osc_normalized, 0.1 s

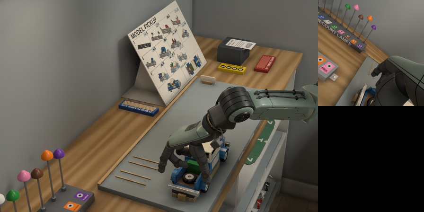R 402 454 107, 0 1 -100, 98 17 1, 81, tips 19 -8 149, 25 122 150, 6 62 125, -13 48 79. Camera -189 1365 937, 51 -70 -50, -81 -59 -2

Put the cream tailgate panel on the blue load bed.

[0.000, 0.000, 0.000, 0.000, 0.000, 0.000, -1.00, 0.000, 0.000, 0.000, 0.000, 0.000, 0.000, -0.001, -0.042, 0.007, 0.000, 0.000, 0.000]
